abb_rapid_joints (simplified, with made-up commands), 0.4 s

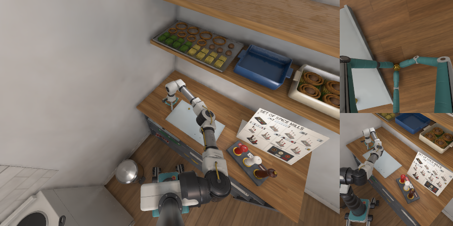R joints 76 15 -71 44 -111 88 -153, 703 -84 -20, 0 0 -100, 100 0 0, 19, tips 0 -15 167, 14 8 167, -14 8 167. Torso joints 362. Base. Camera 72 -12 1009, 48 -4 -88, -10 -100 0
MoveAbsJ [75.8,15.1,-71.5,44.1,-111.4,88.3,-153.1], v10, fine, tool0;
g_MoveTo 18.9;
Set_thumb [0.0,-14.8,167.4];
Set_index [14.3,8.0,167.1];
Set_middle [-14.1,8.0,167.4];
Set_torso [362.0];
Set_base [0.0,0.0,0.0];

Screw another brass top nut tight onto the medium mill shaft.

MoveAbsJ [75.8,15.0,-71.5,43.9,-111.4,88.2,-153.2], v10, fine, tool0;
g_MoveTo 0.0;
Set_thumb [0.0,-9.7,167.4];
Set_index [10.3,6.0,167.2];
Set_middle [-10.0,6.0,167.4];
Set_base [0.0,0.1,0.0];
